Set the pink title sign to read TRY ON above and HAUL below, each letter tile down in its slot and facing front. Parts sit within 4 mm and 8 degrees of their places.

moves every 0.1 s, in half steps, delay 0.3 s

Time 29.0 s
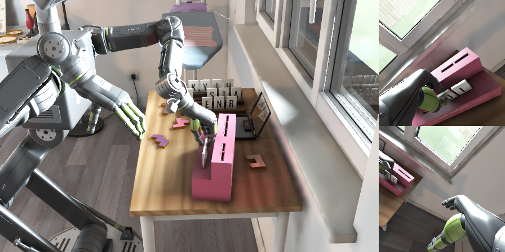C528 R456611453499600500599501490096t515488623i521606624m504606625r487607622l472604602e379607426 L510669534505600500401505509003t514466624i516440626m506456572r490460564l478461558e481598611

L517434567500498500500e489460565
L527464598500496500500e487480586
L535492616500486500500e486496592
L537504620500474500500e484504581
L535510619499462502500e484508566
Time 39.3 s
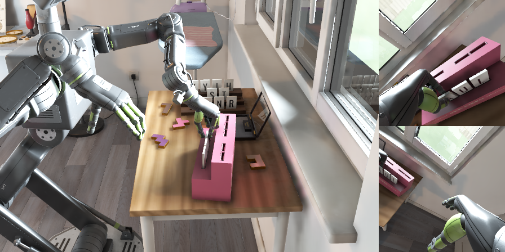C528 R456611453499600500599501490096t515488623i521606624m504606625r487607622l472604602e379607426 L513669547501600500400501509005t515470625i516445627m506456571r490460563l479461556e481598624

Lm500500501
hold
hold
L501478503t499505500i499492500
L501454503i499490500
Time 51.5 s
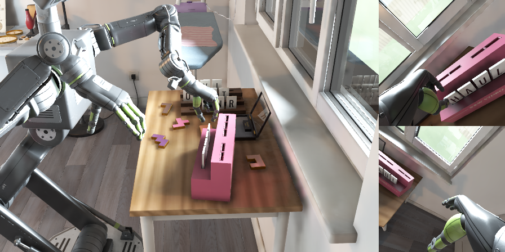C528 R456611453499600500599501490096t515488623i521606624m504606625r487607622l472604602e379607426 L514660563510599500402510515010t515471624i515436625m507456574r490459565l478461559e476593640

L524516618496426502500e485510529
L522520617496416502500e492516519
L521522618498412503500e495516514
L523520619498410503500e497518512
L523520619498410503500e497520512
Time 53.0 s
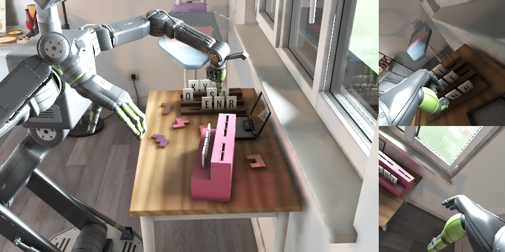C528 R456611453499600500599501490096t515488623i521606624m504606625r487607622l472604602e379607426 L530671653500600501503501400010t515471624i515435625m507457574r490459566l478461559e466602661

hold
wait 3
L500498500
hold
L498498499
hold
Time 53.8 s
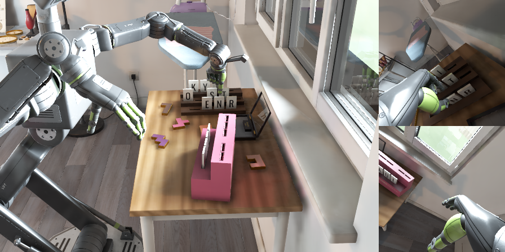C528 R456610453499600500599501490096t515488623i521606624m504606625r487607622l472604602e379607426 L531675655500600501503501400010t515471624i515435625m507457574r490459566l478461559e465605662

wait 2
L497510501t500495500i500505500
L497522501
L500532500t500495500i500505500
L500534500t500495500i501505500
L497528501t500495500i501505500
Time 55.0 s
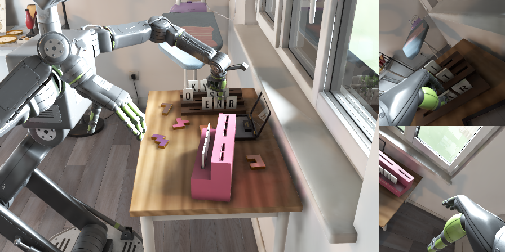C528 R456610453499600500599501490096t515488623i521606624m504606625r487607622l472604602e379607426 L531683655500600501503501400000t515463625i516444626m507457574r490459566l478461559e467609661

Lt501497499
Lm500500498r500500498
L497494501
L497478501
L499458502e498476503
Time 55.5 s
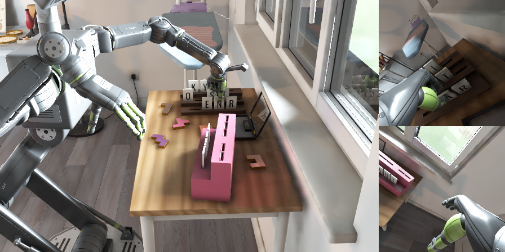C528 R456610453499600500599501490096t515488623i521606624m504606625r487607622l472604602e379607426 L531684655500600501503501400000t515462624i516444625m507457572r490460564l479461558e467609660

L499428502e492462509
L497402498e492456509
L494392484e493454503
L496392463500502500500e501456491
L496412432500510500500e510462478
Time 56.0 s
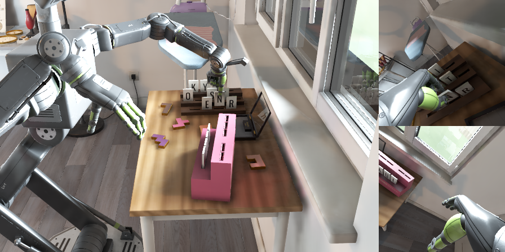C528 R456610453499600500599501490096t515488623i521606624m504606625r487607622l472604602e378607426 L531675655500600501503501400000t515462624i516444625m507457571r490460563l479461557e466604662

L492436405500518500500e514462469
L491460390500528500500e518460459
L490476384501538498500e519468457
L488486383501548498500e518478459
L490490384500554500500e518484459
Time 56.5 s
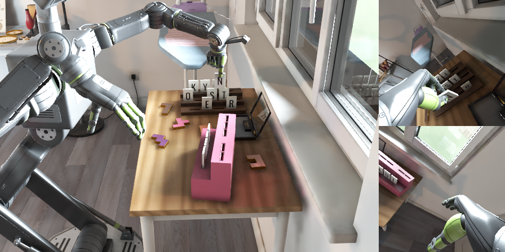C528 R456610453499600500599501490096t515488623i521606624m504606625r487607622l472604602e379607426 L530651640501600500496500400000t515462624i516444625m507457571r490460563l479461557e466593658

L491490382500556500500e518486456
L491490382500556500500e517486454
L490490384500556500500e517490454
L490490384498556499500e515490452
L490492384498556499500e515492450
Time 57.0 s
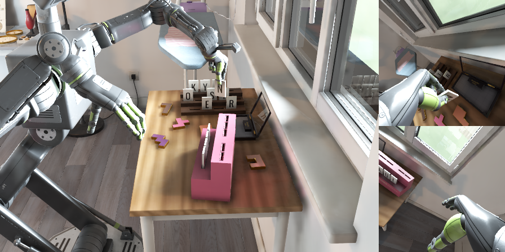C528 R456611453499600500599501490096t515488623i521606624m504606625r487607622l472604602e379607426 L528647608502600502454502411000t515462624i516444625m507457571r490460563l479461557e471587647

L490490384498556499500e515500450
L491490382500558500500e516508448
L491490382500556500500e514508444
L491490382498556499500e511504442
L490490384498554499500e507502440
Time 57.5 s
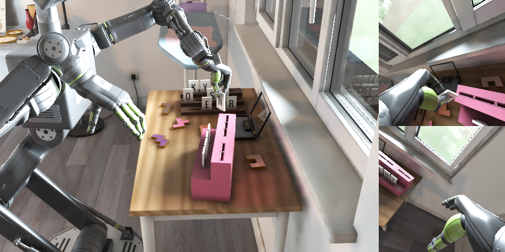C528 R456611453499600500599501490096t515488623i521606624m504606625r487607622l472604602e379607426 L526645575502600501415503447000t515462624i516444625m507457571r490460563l479461557e476584633

L491488385498546499500e506504431
L491490382498538499500e504506420
L491492382498526499500
L490494384498518499500
L490502394e492540402
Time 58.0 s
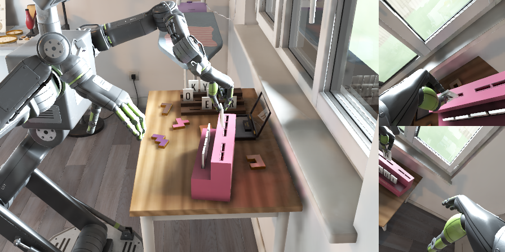C528 R456611453499600500599501490096t515488623i521606624m504606625r487607622l472604602e379607426 L524643542503600501400503495000t515462624i516444625m507457571r490460563l479461557e479586616

L491510409e490556408
L495520441e491556436
L499522470
L500514490
hold
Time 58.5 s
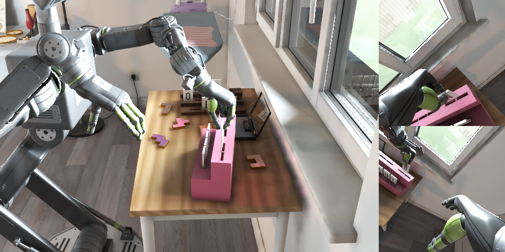C528 R456611453499600500599501490096t515488623i521606624m504606625r487607622l472604602e379607426 L522643512503600500401503510000t515462624i516444625m507457571r490460563l479461557e478594591

hold
hold
hold
hold
L498498503
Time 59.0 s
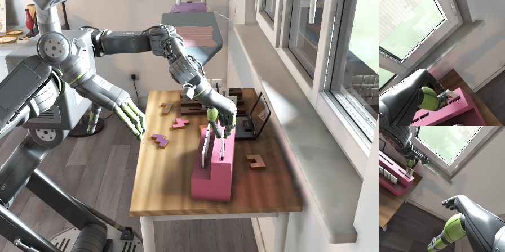C528 R456610453499600500599501490096t515488623i521606624m504606625r487607622l472604602e379607426 L522646508504600500401504510000t515462624i516444625m507457571r490460563l479461557e477598586

L498498506
hold
hold
hold
L497500501502502501500
L497504501504506505500
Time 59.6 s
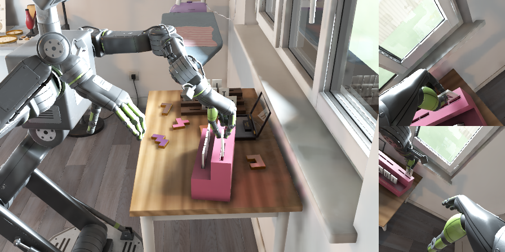C528 R456611453499600500599501490096t515488623i521606624m504606625r487607622l472604602e379607426 L522646508504600500401504510000t515462624i516444625m507457571r490460563l479461557e477598587

L499506502503506507500
L499508502
L499508502
L498506503
L498506503
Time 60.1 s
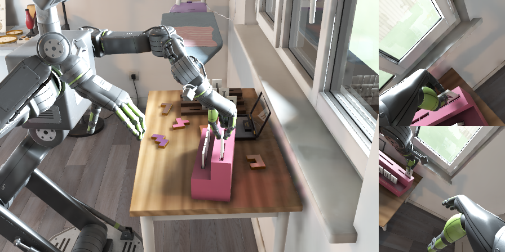C528 R456611453499600500599501490096t515488623i521606624m504606625r487607622l472604602e379607426 L522648508501600501401501513000t515462624i516444625m507457571r490460563l479461557e477599586

L499508502
L499508502
L497506501
L498506503
L498506503t499498499l500500499
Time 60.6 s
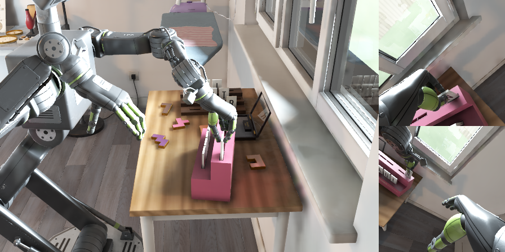C528 R456611453499600500599501490096t515488623i521606624m504606625r487607622l472604602e379607426 L522650508500600501401500513000t515462624i516444625m507457571r490460563l479461557e477601586

L498504503
hold
L499498502
L499498502
hold
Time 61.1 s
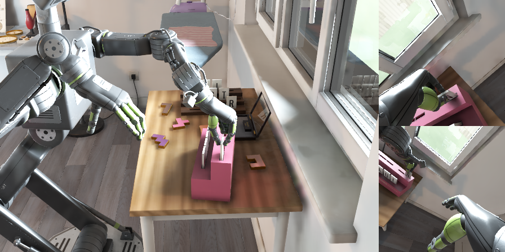C528 R456611453499600500599501490096t515488623i521606624m504606625r487607622l472604602e379607426 L522653508500600501401500513000t514462624i516444625m507457571r490460563l479461557e477602586

Lt500499500i500501500
L495498504t500500501i500500501
Lt500502500i500498500
Lt500503499i500498499
Lt500502499
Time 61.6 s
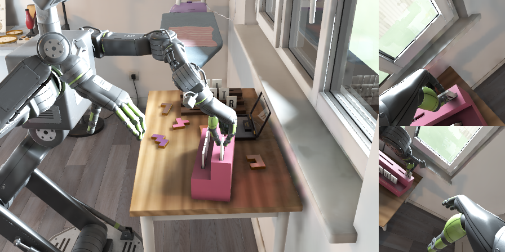C528 R456611453499600500599501490096t515488623i521606624m504606625r487607622l472604602e379607426 L522653508500600501401500513000t514463624i516444625m507457571r490460563l479461556e477602586

Li499498500m500500501r500500501l500500501
Lt501501501i500498501m500500502r500500502l500500502
hold
Li500499500m500500502r500500502l500500502
L496486502t500505500i499495500
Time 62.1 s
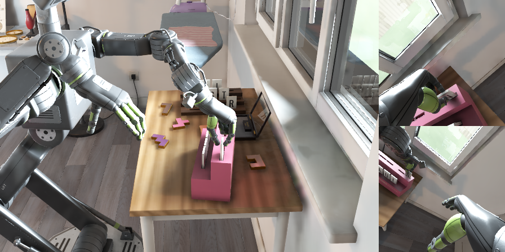C528 R456611453499600500599501490096t515488623i521606624m504606625r487607622l472604602e379607426 L522653508500600501401500513001t514465624i516442625m507457571r490460563l479461557e477602586

L496468502r500500501
L496450517
L492436543m499500501l501500500
L488444574e515462573
L485470604
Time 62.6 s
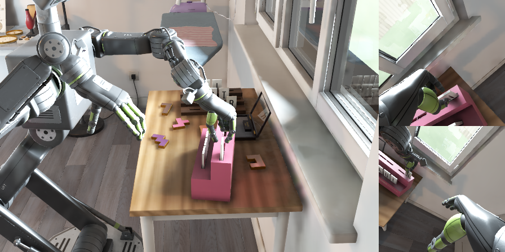C528 R456611453499600500599501490096t515488623i521606624m504606625r487607622l472604602e379607426 L521649508501600501401500513009t515470624i515436626m507457574r490460566l478461559e477601586

L482494619500494500500t500501500
L481510620500486500500
L479518619502476501500e500500592
L481522620502466501500
L481522620503456499500
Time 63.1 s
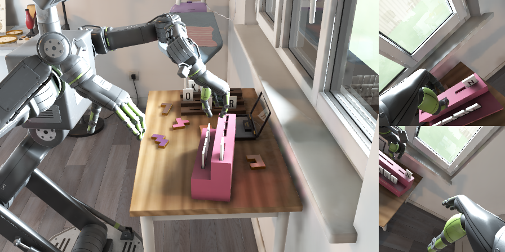C528 R456610453499600500599501490096t515488623i521606624m504606625r487607622l472604602e379607426 L518640532501600501400501510010t515471624i515436626m506457575r490460566l479461559e481594608

L481522620501448498500
L481522620500442500500e487506561
L481522620502440501500e482486558
L482520619502440501500e476462554
L481520620500442500500e470452552
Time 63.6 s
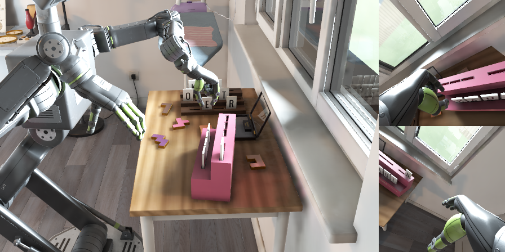C528 R456611453499600500599501490096t515488623i521606624m504606625r487607622l472604602e379607426 L513646563501600501404502472010t515471624i515436626m506457575r490460566l479461559e479596631

L481520620500442500500e468460551
L481520620502440501500e469474549
L481522620502440501500e467480548
L482520619501442498500e466492554
L480520617501442498500e465510558
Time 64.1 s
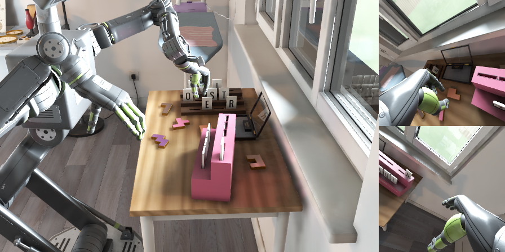C528 R456610453499600500599501490096t515488623i521606624m504606625r487607622l472604602e379607426 L508652595501600501432501426010t515471624i515436626m506457575r490460566l479461559e472588647

L479522619500444500500e461520561
L482520619500448500500
L482518619500456500500
L480522617502466501500
L482524616502478501500
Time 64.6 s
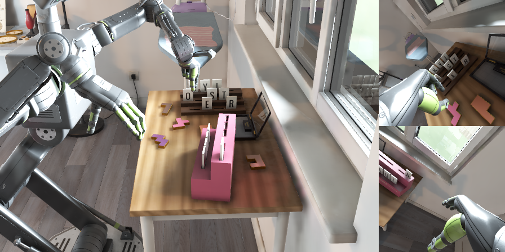C528 R456611453499600500599501490096t515488623i521606624m504606625r487607622l472604602e378607426 L503658627501600501480501402010t515471624i515436626m506457575r490460566l479461559e462588663

L483526610500486500500
L484528598
L487530576
L493530546
L497520522
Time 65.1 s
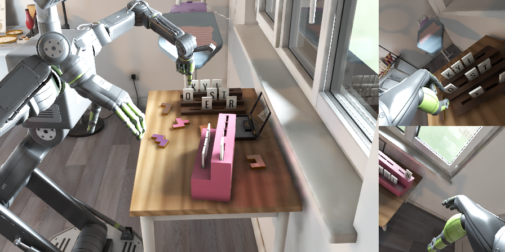C528 R456610453499600500599501490096t515488623i521606624m504606625r487607622l472604602e378607426 L498664658500600501504501400010t515471624i515436626m506457575r490460566l479461559e445596679

L500508507
hold
hold
hold
hold
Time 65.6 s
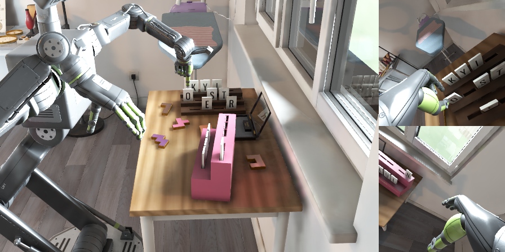C528 R455610453499600500599501490096t515488623i521606624m504606625r487607622l472604602e378607426 L496670667500600501504501400010t515471624i515436626m506457575r490460566l479461559e438601684

hold
L499500497
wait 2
L500498500
hold
L500500500t501495500i501506500
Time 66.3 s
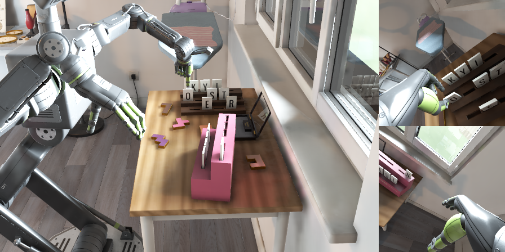C528 R455610453499600500599501490096t515488623i521606624m504606625r487607622l472604602e379607426 L496670667500600501504501400010t515471624i515436626m506457575r490460566l479461559e438601684

L501510503
L499522504t500495500i500507500
L499532504t500496500i500506500
L499536502498500499500t500496500i501507500
L500530500t500496500i501506499
L499520502t500498500
L500510500t500497499i500504499m500500499r500500499
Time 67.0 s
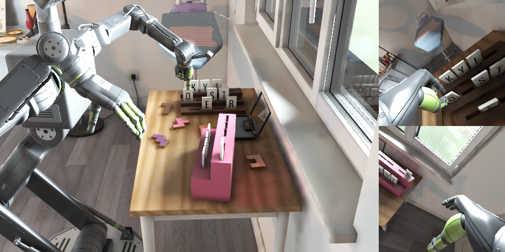C528 R455610453499600500599501490096t515488623i521606624m504606625r487607622l472604602e378607426 L496676667500600501504501400000t515465624i516444626m506457575r490460566l479461559e439602684

Lm500500497r500500498l500500498
hold
Lm500500497r500500498
hold
hold
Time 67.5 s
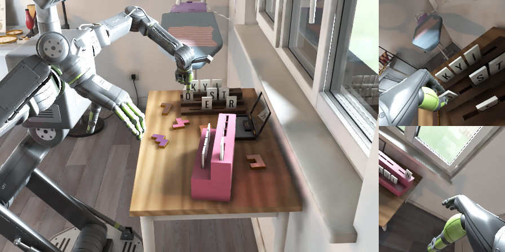C528 R455610453499600500599501490096t515488623i521606624m504606625r487607622l472604602e378607426 L496680667500600500504500400000t515464624i516447626m506457573r490460564l479461558e440603683

L499480502
L501460496
L504444469
L510438439
L516446409502502501500
L520458393502506501500e569466448
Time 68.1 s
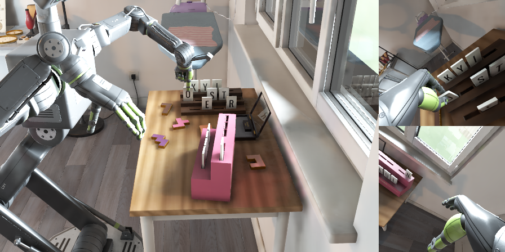C528 R456610453499600500599501490096t515488623i521606624m504606625r487607622l472604602e378607426 L497676667501600500504500400000t515465624i516447626m506457570r490460563l479461557e439602684

L521468384500514500500e571466439
L521470384500524500500e566472436
L520472383499538502500e557476437
L518474384500548500500e550476437
L519474387500556500500e543478437
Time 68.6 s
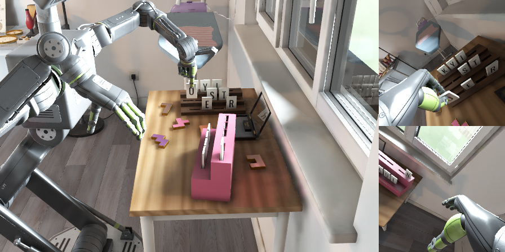C528 R456611453499600500599501490096t515488623i521606624m504606625r487607622l472604602e379607426 L501663643501600501499501400000t515465624i516447626m506457570r490460563l479461557e454595673

L520472385500560500500e536478440
L520472385498560499500e532478439
L520472385498560499500e527478439
L520474385500562500500e524482439
L520474385500562500500e521484441
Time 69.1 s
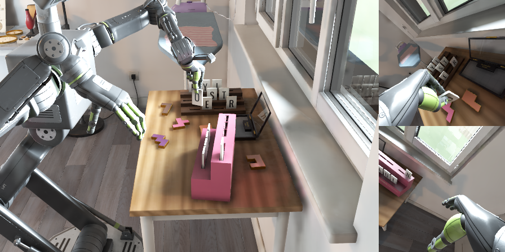C528 R456611453499600500599501490096t515488623i521606624m504606625r487607622l472604602e379607426 L507656611500600502455502411000t515465624i516447626m506457570r490460563l479461557e467589655

L519472387498560499500e517486444
L519472387498560499500e514488447
L519472387498560499500e514492444
L522472387498560499500e512494443
L522472387498554499500
